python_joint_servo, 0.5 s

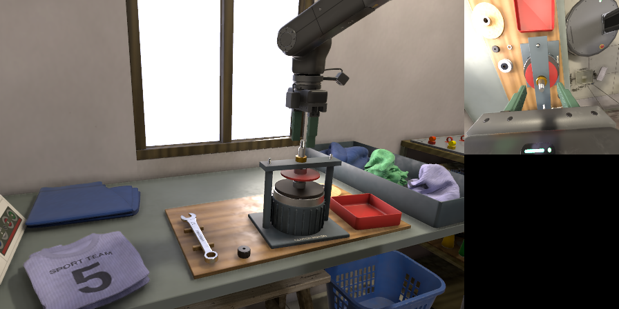R joints -20 38 81 0 61 -59, 566 111 249, 0 0 -100, -98 21 0, 63. Torso joints 501. Base. Camera -19 618 423, 85 -45 -28, -47 -88 2
arm.servo_j([-0.340, 0.656, 1.419, 0.000, 1.069, -1.024])
arm.gripper.move(0.063)
torso.move(0.501)
base.move(0.000, 0.000, 0.000)

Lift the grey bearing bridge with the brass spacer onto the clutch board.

arm.servo_j([-0.341, 0.735, 1.463, 0.002, 0.946, -1.027])
